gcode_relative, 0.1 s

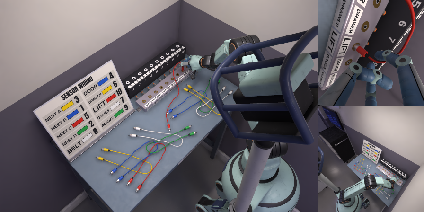R 616 -264 77, 79 8 -61, 61 -2 79, 26, tips 0 28 102, 15 9 147, -15 8 146. Base. Camera -89 673 1240, 41 -43 -80, -72 -70 0

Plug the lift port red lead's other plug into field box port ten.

G91 G1 X-12.0 Y-0.6 Z5.2 A0.0 B0.0 C0.0 S25.7
